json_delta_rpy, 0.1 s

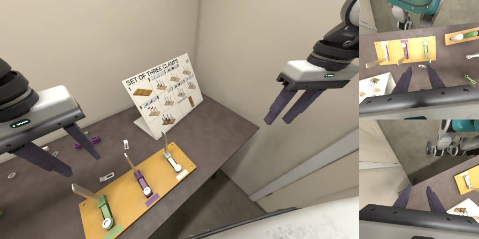R 339 -370 1068, 0 0 -100, 15 99 0, 50. L 326 175 1063, 0 -1 -100, -49 87 -1, 50. Base. Camera 149 -18 1338, 68 -16 -72, -22 -97 0

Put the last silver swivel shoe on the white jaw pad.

{"left": {"position": {"x": 9.1, "y": 25.2, "z": -2.3}, "rotation": {"roll": -0.3, "pitch": -0.3, "yaw": 1.1}}}
